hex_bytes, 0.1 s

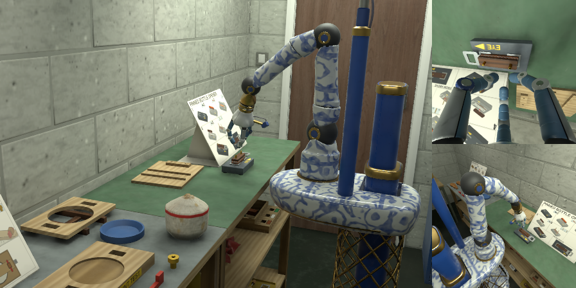R 102 496 1918, -15 95 29, -78 7 -63, 22, tips 0 -19 147, 17 9 147, -17 9 147. Base. Camera 619, 1 26 97, 100 -3 0

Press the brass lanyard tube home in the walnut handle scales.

7FD7EC7A882F7257FFD7C800800800800800800800800800800800800
